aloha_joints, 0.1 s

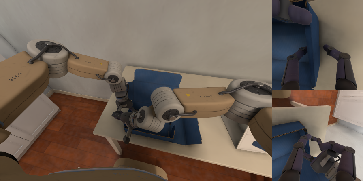R joints 82 -6 -97 102 -53 -34 99, 319 142 898, 24 56 -79, -1 82 58, 22, tips 0 -27 155, 0 12 108. L joints 92 16 -117 88 -56 11 73, 388 130 815, -14 -18 -97, -1 98 -18, 31, tips 0 24 146, 0 -23 146. Torso joints 502. Base. Camera 120 19 1371, 65 15 -75, 22 -98 0
[1.608, 0.287, -2.036, 1.539, -0.977, 0.200, 1.269, 0.25, 0.000, 0.024, 0.146, 0.000, -0.023, 0.146, 1.426, -0.111, -1.698, 1.788, -0.925, -0.593, 1.733, 0.18, 0.000, -0.027, 0.155, 0.000, 0.012, 0.108, 0.502, 0.000, 0.000, 0.000]

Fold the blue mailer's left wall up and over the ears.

[1.612, 0.292, -2.034, 1.550, -0.980, 0.197, 1.274, 0.25, 0.000, 0.025, 0.146, 0.000, -0.024, 0.146, 1.462, -0.076, -1.660, 1.859, -0.985, -0.578, 1.795, 0.21, 0.000, -0.029, 0.154, 0.000, 0.012, 0.108, 0.502, 0.000, 0.000, 0.000]
